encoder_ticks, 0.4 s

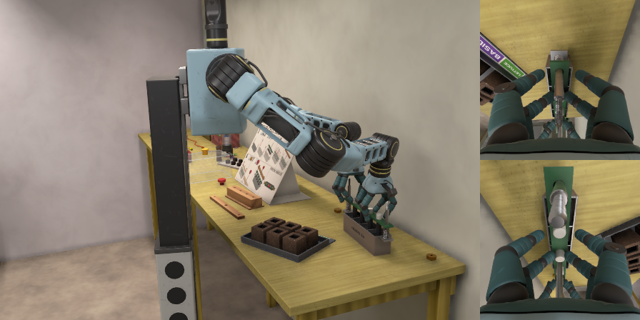R joints 46 22 -61 74 -122 79 34, 498 -78 113, -2 20 -98, -99 -14 -1, 43, tips 18 -30 131, 19 29 131, -19 14 127, -19 -15 128. L joints 51 26 -74 82 -120 73 60, 480 65 113, 3 -18 -98, 99 13 1, 43, tips 18 30 131, 19 -30 131, -19 -14 127, -19 14 127. Torso joints 904. Base. Camera -10 -1360 622, 8 97 -24, 99 -9 -4
2567,2295,1349,2895,659,2951,2440,43,18,-30,131,19,29,131,-19,14,127,-19,-15,128,2623,2342,1211,2985,686,2884,2729,43,18,30,131,19,-30,131,-19,-14,127,-19,14,127,904,0,0,2048

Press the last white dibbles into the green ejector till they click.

2623,2328,1394,3025,699,3083,2510,40,18,-28,131,19,28,131,-19,23,129,-19,-24,129,2694,2380,1249,3109,730,2999,2770,42,18,28,131,19,-29,131,-19,-23,129,-19,23,129,903,0,0,2048
